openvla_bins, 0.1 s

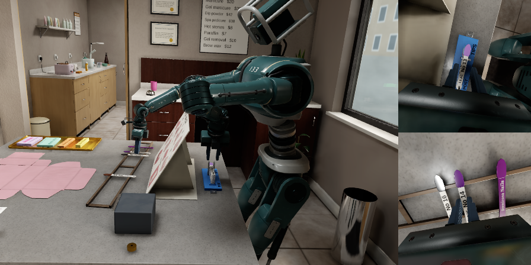R -313 92 1524, -15 95 28, 5 -28 96, 12. L 57 102 1254, -7 80 59, 100 3 7, 28. Base. Camera 547, 5 -96 -28

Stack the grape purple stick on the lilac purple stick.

129 123 126 128 128 128 0 127 107 123 128 120 126 64 128 128 128
